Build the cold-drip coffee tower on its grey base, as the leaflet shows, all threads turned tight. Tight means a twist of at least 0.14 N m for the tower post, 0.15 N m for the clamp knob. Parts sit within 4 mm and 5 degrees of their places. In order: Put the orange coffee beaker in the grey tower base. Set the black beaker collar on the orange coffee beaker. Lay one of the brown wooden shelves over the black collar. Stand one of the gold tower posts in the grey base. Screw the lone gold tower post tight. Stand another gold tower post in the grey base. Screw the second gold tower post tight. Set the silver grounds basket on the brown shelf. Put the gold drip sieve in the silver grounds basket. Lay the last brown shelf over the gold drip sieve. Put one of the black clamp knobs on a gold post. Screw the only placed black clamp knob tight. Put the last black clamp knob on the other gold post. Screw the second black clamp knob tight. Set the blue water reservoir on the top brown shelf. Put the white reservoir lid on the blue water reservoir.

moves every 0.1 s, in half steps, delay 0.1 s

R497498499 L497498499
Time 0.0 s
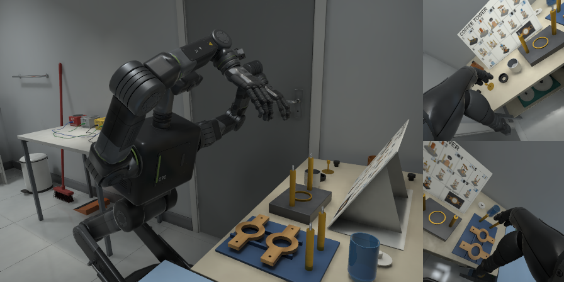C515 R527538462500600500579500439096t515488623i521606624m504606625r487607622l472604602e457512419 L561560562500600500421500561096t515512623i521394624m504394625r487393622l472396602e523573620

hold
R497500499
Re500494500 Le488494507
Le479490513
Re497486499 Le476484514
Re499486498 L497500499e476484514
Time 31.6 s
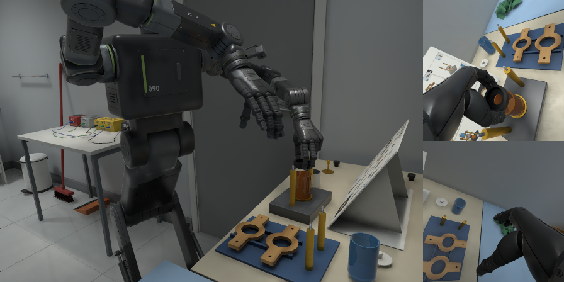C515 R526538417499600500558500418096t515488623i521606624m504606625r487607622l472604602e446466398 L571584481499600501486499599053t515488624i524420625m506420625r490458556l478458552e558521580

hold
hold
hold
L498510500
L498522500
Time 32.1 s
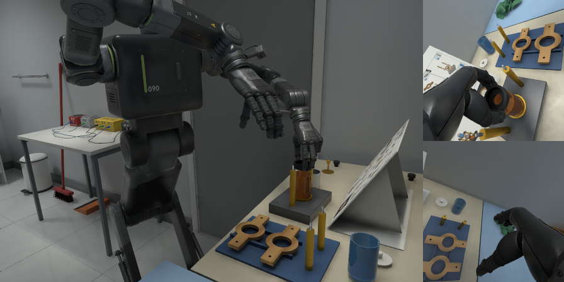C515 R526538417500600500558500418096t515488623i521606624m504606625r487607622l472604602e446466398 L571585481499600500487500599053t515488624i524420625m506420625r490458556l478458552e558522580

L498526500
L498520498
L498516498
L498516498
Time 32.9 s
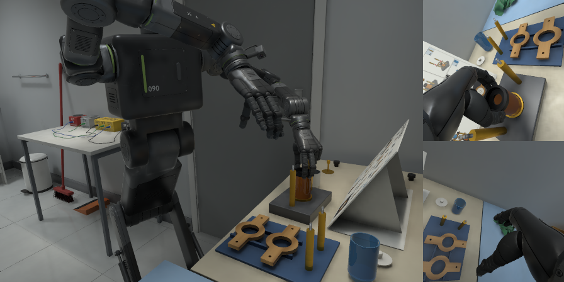C515 R526538417499600500558500418096t515488623i521606624m504606625r487607622l472604602e446466398 L571591481499600500487500599053t515488624i524420625m506420625r490458556l478458552e557525580

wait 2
Lt500492500i500504500m500504500
Lt500499500i500500501m500501500
Lt500501500i500499500m500499500
Lt500501500i500498500m500498500
Lt500502500m500498500
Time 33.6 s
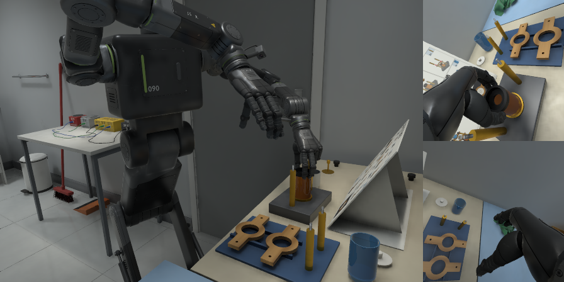C515 R526538417499600500558500418096t515488623i521606624m504606625r487607622l472604602e446466398 L571591481499600500487500599057t515490624i524418626m506418626r490458556l478458552e557525580

Lt500502500i500497500m500497500
Lt500507500i500493500m500492500r500501502l500501501
Lt500505500r500502506l501502505
Ll500501503
hold
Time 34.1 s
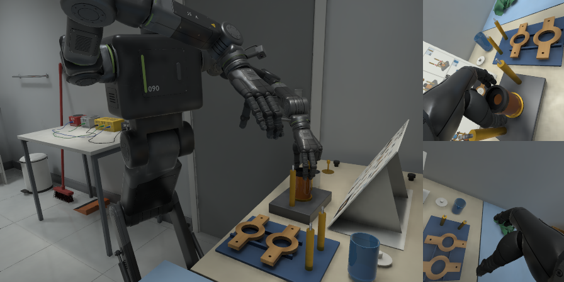C515 R526538417499600500558500418096t515488623i521606624m504606625r487607622l472604602e446466398 L571591481499600500487500599070t515495624i524412626m506411626r490460560l478460555e557525580

L498492500r500500502l501501503
L498478500r500500502
L498468498r500500502l501501503
L498466498r500500502l500500502
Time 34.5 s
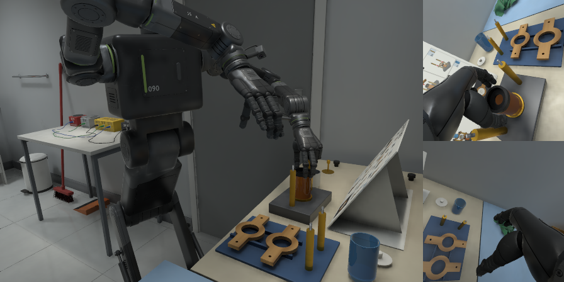C515 R526538417499600500558500418096t515488623i521606624m504606625r487607622l472604602e446466398 L571589481499600500487500599071t515496624i524411626m506410626r490460564l479461558e557524580

L498474498r500500502
hold
hold
L498498500
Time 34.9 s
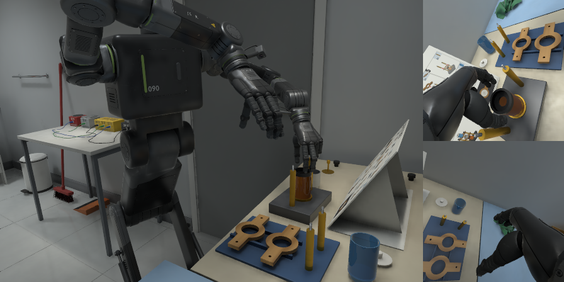C515 R526538417499600500558500418096t515488623i521606624m504606625r487607622l472604602e446466398 L571585481499600500487500599071t515496624i524411626m506410626r490460566l478461559e558522580

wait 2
E498500
E483499
E456498
E422496
E389495
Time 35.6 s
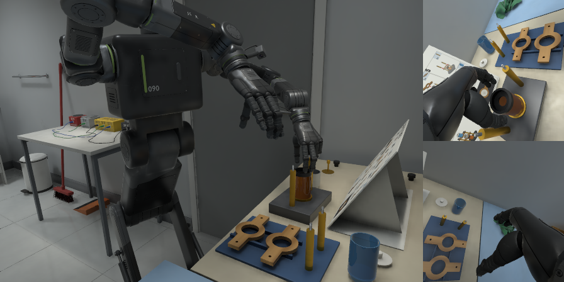C515 R526538417499600500558500418096t515488623i521606624m504606625r487607622l472604602e446466398 L571585481499600500487500599071t515496624i524411626m506410626r490460566l478461559e558522580

E365494
E352493
E353493
E367494
